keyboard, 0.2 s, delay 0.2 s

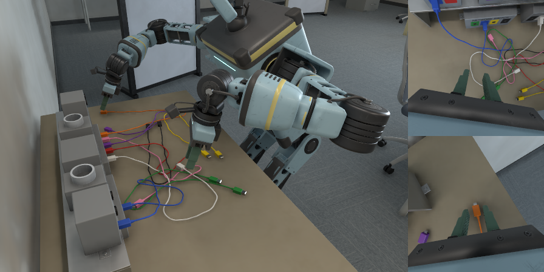R -451 640 1280, -43 90 -4, -9 -1 100, 32. L -36 483 657, -30 95 -2, -7 0 100, 32. Base. Camera 680, 0 53 85, 100 0 0

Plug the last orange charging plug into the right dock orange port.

R> d1 f7 x24
